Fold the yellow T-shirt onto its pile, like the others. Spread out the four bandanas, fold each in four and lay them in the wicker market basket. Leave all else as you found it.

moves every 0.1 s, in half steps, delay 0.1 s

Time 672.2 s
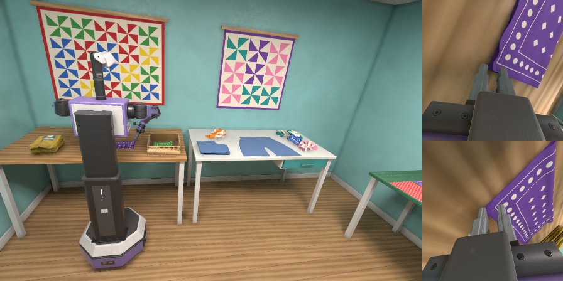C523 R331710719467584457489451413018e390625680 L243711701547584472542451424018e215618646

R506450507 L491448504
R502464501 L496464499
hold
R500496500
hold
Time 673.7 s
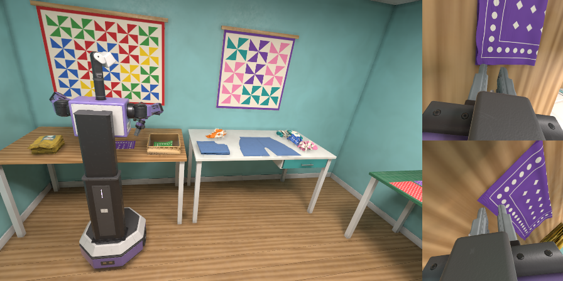C523 R332702719470587462484456412021e395618681 L248699697528591469507465406021e213606645

R500494498508506492500 L536474480526580512500
R497494497508506492500 L537478482525580510500
R498494499508508492500 L538484486525580510500
R498496499508506490500 L538488486523578511500
R500498498506506490500 L540492486520580505500
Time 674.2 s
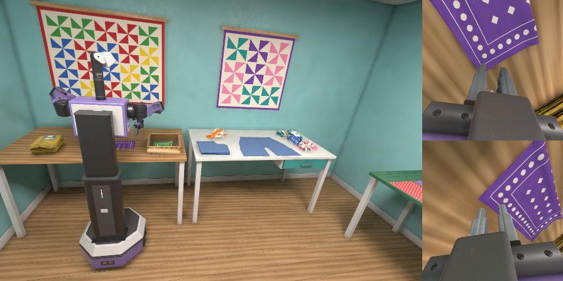C523 R331701719474592470476463410021e397614681 L256694694503598478452482414021e215596646

R498500499506506492503 L544496487512580499500
R498500499506506492500 L544498487507582494500
R497500497504506493500 L546500486502582493503
R498500499504506493500 L546500486502584493500
R498500499505506495500 L546500486502584493500
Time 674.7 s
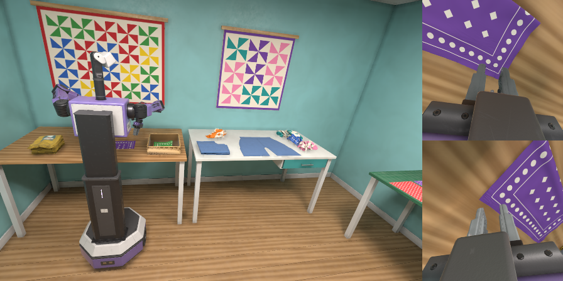C523 R331701719479594475470469410024e397612681 L265693691494599488410489457024e219591648

R500498498507504494500 L548500486502584491500
R500498498507504494500 L548500488502582491500
R500498498504506493500 L548500488502582491500
R498500499504506493500 L547500488502582493500
R498500499504506493500 L548500488502584493500
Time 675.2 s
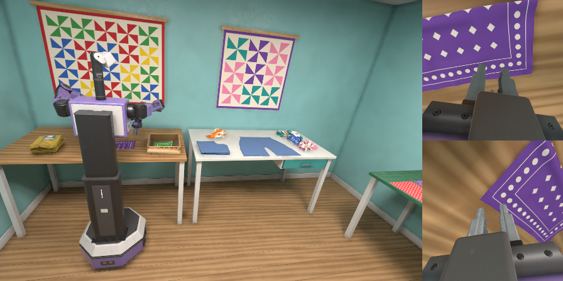C523 R330701718483596479465474410024e397610681 L276693688494600494402495520024e223590651

R498500499505504495500 L549500490502584493500
R498500499505506495500 L551500489500584494500
R500500498505506495500 L549500490500578494500
R500500498503504495500 L533500494500554494500
L516500496501528496500
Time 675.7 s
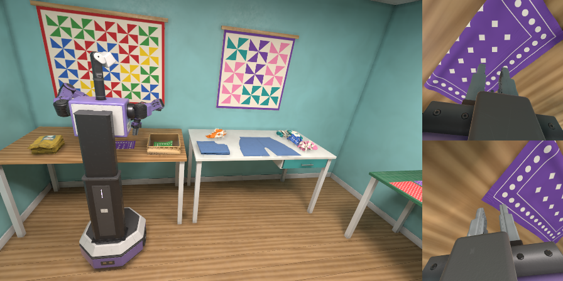C523 R330701718486598484460479411024e397609681 L287693685496600498432499574024e228589653

hold
hold
hold
R500500500501502498503 L517500496500528498500
R500500500503504495500 L537500493501556496503
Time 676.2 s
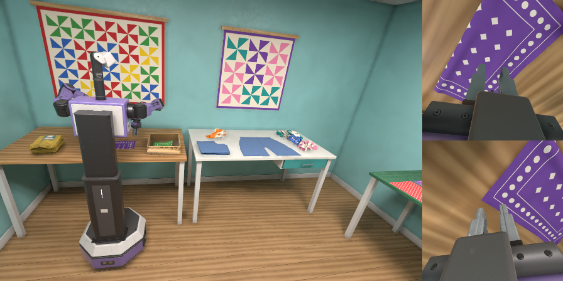C523 R330701718487598484459480411027e396609681 L288693685498600499440500580024e229590654

R498500499505504495500 L551500489501578496500e534496514
R498500499505504495500 L553500489500582498500e543494516
R498500499503506495500 L553500489499584502500
R500500498503506495500 L553502489497584505500
R500502498503506495503 L555504488497584505500
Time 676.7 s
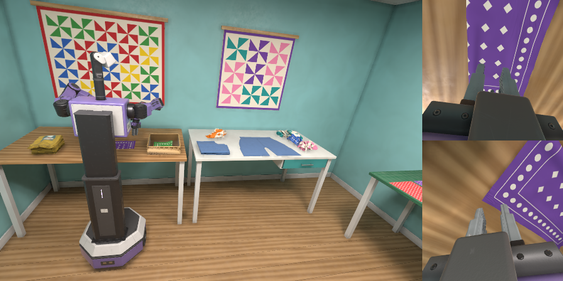C523 R329701718490599487455484412027e395608682 L298693683498600499492500600027e236589656

R498502499503504495500 L557506488497584505500
R498502499500504494500 L557508490497584503500
R498502499500504494500 L555508490497584505500
R500502498501506496500 L553510491497584505500
R498502499503506495500 L553510491497584505503
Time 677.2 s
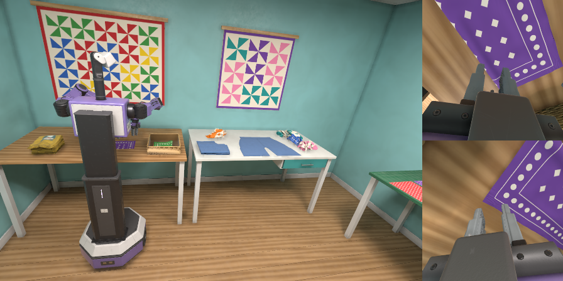C523 R329701717494599488451487414030e393607682 L312695680493600500559504581027e251590660

R500502498503506495503 L554510493497584505500
R497502497503504495500 L554510493497584505500
R497504497503504495500 L550512494497584505500
R498504499503504495500 L548514494497584503500
R498506499501504496500 L546516493497584503500
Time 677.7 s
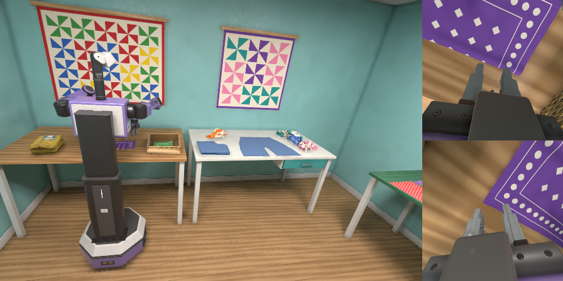C523 R329702717497600490448490415033e392607682 L322697679490599503593508535030e261592661

R498506499501504496500 L544518495498584500500
R497508497501504496500 L542522495500584498500
R497510497501504498500 L540526494500582498500
R497510497501504498500 L536526495500574498500
R498510499 L530524496500564500500
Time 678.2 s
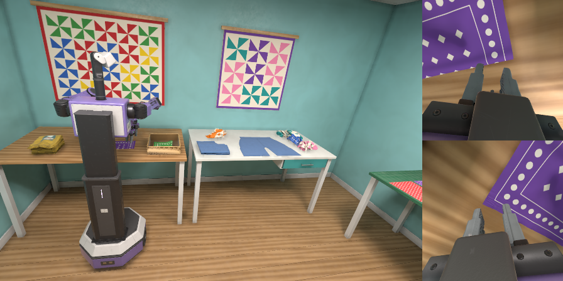C523 R328704716500600491445493417033e390607682 L332702678493600507596509473030e269596661

R500508498501502498500 L522520498500550498500e509526502
R500506498 L516514498500536498500e500520502
L508508498501520498500e499516502
L502502500502510500500
R500500500
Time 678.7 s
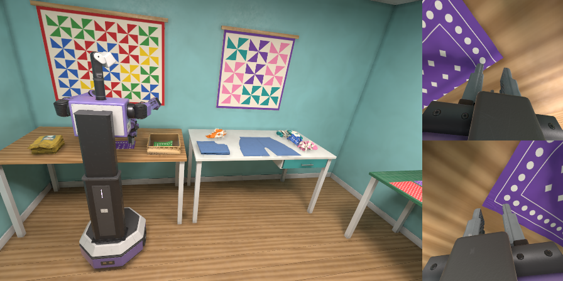C523 R328705716501600492444494417033e389608683 L336706677496600508583508444030e272600661

L500498500500500500500
hold
L500502500
R500504502 L502504501
R501510504 L505510503498498500500
R503518505502498501500 L509516504497498503500
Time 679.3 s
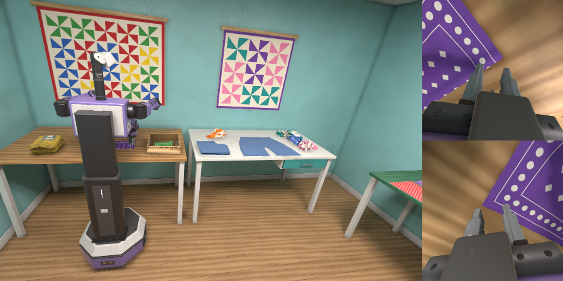C523 R328705716501600492444494417033e389608683 L336706677496600509583508444030e272600661

R503524505503496503503 L510522506497496503500e510530499
R503532505503494505500e501510498 L510530508495494503500e512540499
R503536505503494505500e501520498 L510536508495494503500e508550498
R501538504503494505500e500522498 L505536505e510548498
R500534502e500522498 L502532501498498500500e501540498
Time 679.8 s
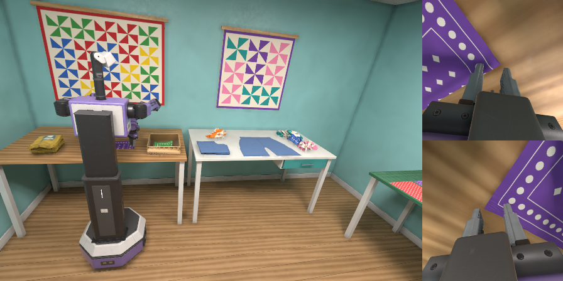C523 R329712717498600494447494415036e389612682 L338712679494600505584508447030e275610661

R500526500502498501500e498516499 L500524502498498500500
R500518500 L498518500
R500510500 L498510500
hold
hold
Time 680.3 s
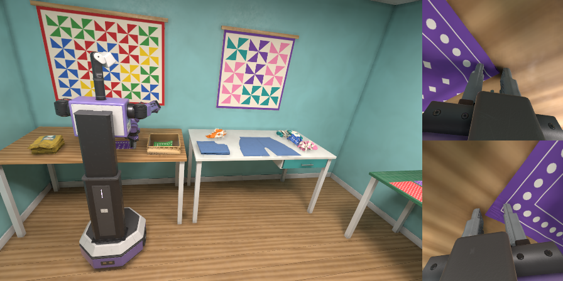C523 R329717718497600495448495415036e388614682 L338716679493600503585508448030e275614660

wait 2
L500502500
L500506500
L500508500
L500508500
L498506500
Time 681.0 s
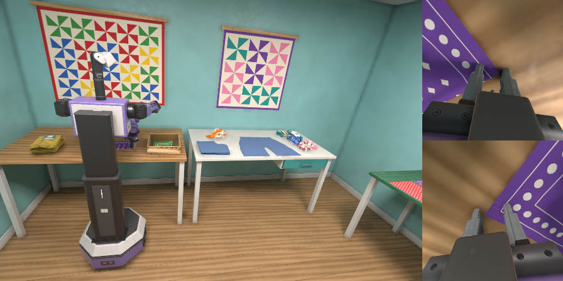C523 R329717718497600495448495415036e388615682 L338717679493600503585508448030e275614660

hold
hold
L498506500500500500496
L496506501500500502500
L494506501500500502493
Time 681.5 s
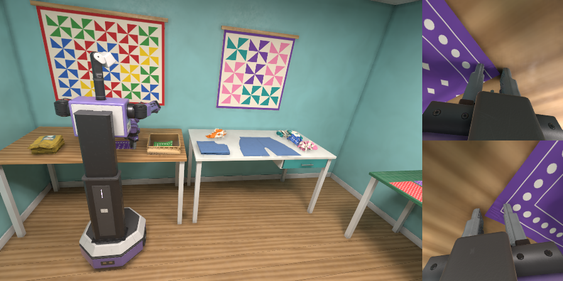C523 R329717718497600495448495415036e388615682 L338717679494600504585507448026e275614660

L493504504
L495504503500500500497
L493504504497500495500
L493504504493500489496
L493506504490500484500
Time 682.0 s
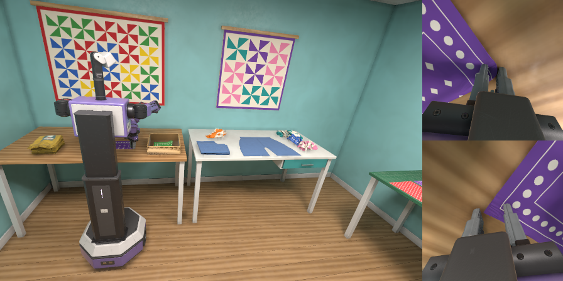C523 R329717718497600495448495415036e388615682 L337717679494600504585507447016e274614660

L493506504489500482494
L491506504490500486494
L489508505494500491500
L491508504497500497495
hold
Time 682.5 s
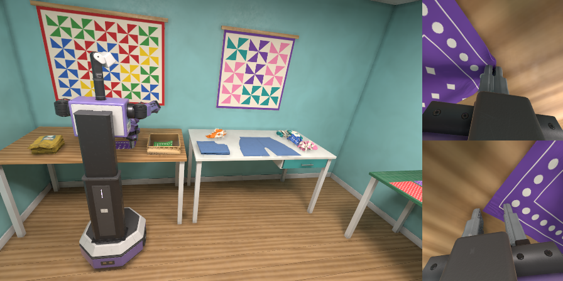C523 R329717718497600495448495415036e388615682 L336717680505600497585494447001e266616661

L496506501
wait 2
L496506501508498506500
L496504501518498512500
L496502501525498516500
L498500500525500518500
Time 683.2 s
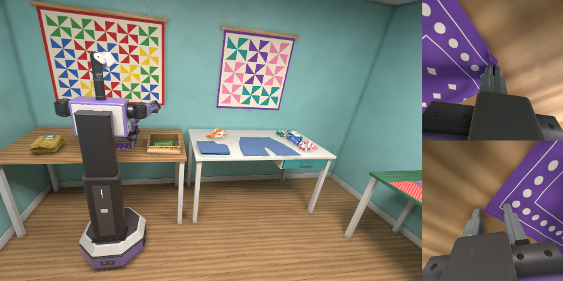C523 R329717718497600495448495415036e388615682 L335717681501600503585501448001e269614661

L498500500518500514500
hold
hold
hold
hold
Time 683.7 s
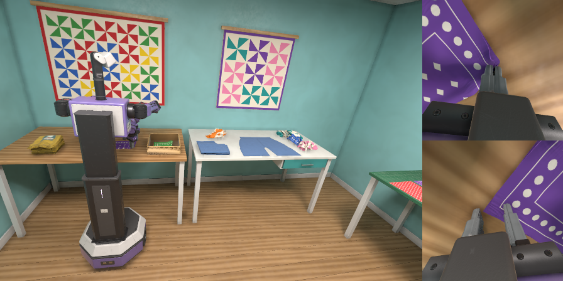C523 R329717718497600495448495415036e388615682 L335717681494599513585512448001e273611661

R500502500
R500506500
R500510500
R498510499
R498510499
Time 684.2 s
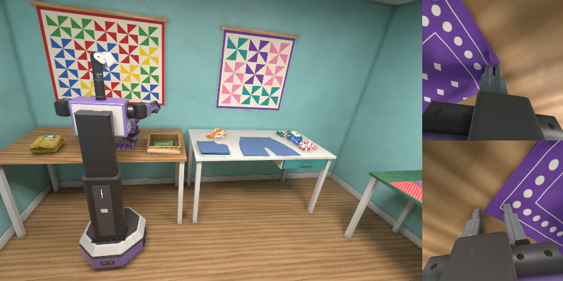C523 R329717718497600495448495415036e388615682 L335717681494599513585512448001e273611661

hold
hold
R498508499498500500496
hold
R497508497498500500496
R497508495500500500493
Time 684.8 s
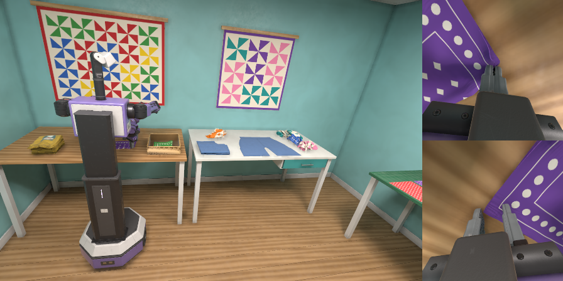C523 R329717718497600495448494415029e388615682 L335717681494599513585512448001e273611661

R497506495502500500493
R497506495507500496500
R497506495513500493497
R496506493517498487500
R497508495519498487496
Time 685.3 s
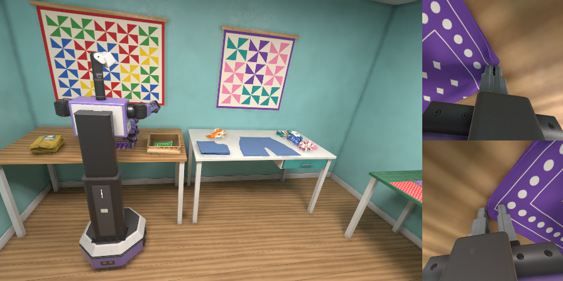C523 R328717717499600500448499415018e387613682 L335717681494599513585512448001e273611661

R496508493519500487500
R497510495516500490496
R496510493513500493500
R499510494507500494495
R496512493503500497495
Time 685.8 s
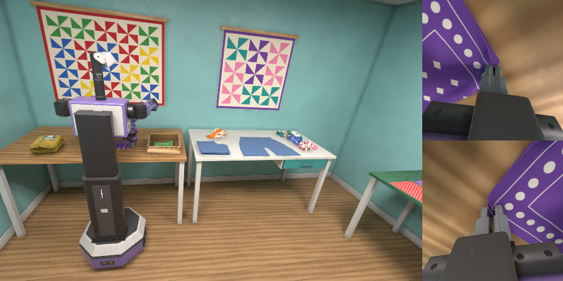C523 R327717716507599512448513415010e384610683 L335717681494599513585512448001e273612661

R496510493
hold
R499510494
hold
hold
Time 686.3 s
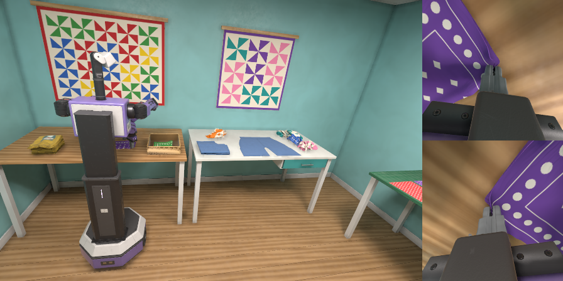C523 R327717715508599514448516416003e383610683 L335717681494599513585512448001e273611661

R499508496
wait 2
R499508496494500501500
R499508496491502504500 L498500500
R497504497483504506500 L498496500500502498500
R495500497478506510500 L496492499
R493492498472508511500 L494486500498502499500
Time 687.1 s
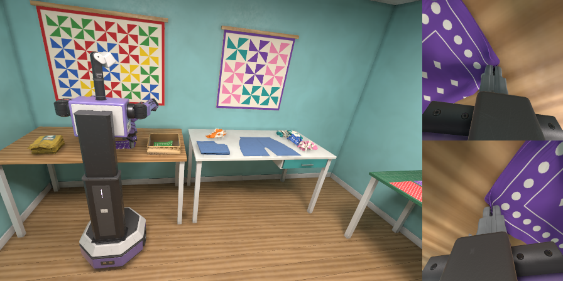C523 R326717714505600505446507416003e384612683 L335716681495599513584511448001e272611661

R491482498469510514500 L487478499
R483468496475516506500 L478468495501496496500
R471456493484520500500 L469458491506488492500
R461450491492522492500 L462450489508484490500
R456448490494522491500 L458448488508484490500
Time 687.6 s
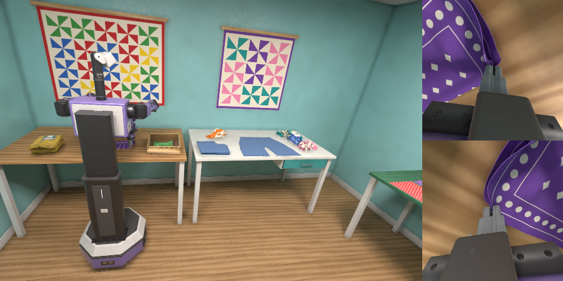C523 R323711714500599489438491422003e384613683 L331710680498599514587509451001e267606662

R456448490496522491500 L458448488508482492500
R459448492498524490500 L458448490510480491500
R461446491498526490500 L460448489511476493500
R461446493499528488500 L460448488511474493500
R459448492499532488500 L458450488511470493500
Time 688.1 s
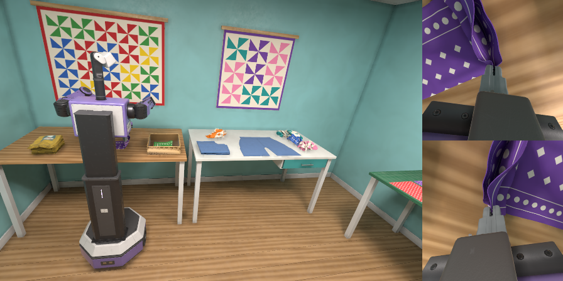C523 R314699712505599486424494435003e377607683 L322698677502598521593506465001e254595661

R454452491499534488500 L453452487510468491500
R451462488499536490500 L451462488510464491500
R448472489498536492500 L447472487510462491500
R446480489498538492500 L445482485510460491500
R446486489499538494500 L443486488508462492500
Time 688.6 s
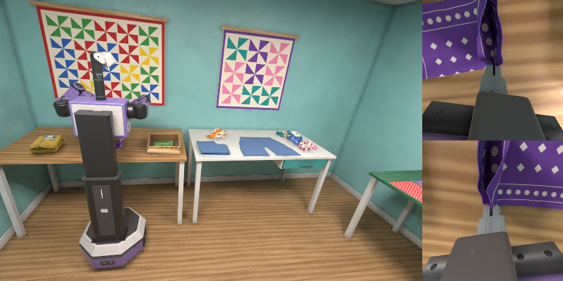C523 R302690709509598483408501460003e365604681 L310689674502595531600500494001e241587657

R452490490499532494500 L450490488506468492500
R461494491499524496500 L460494489505476495500
R476498496500514498500 L478498493503486497500
L491500496
hold
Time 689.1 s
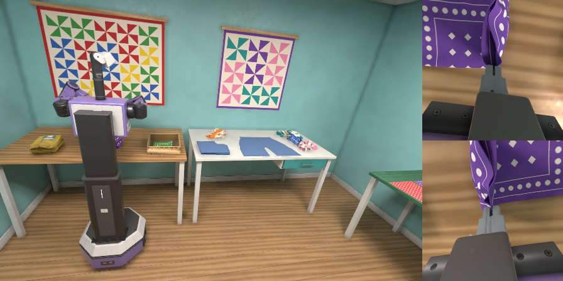C523 R294689708509598480403504476003e358606679 L302688672500594534599496510001e235586655

hold
hold
L500500500500498500500
hold
R504500501500502500500 L502500500500500500500 B500500501
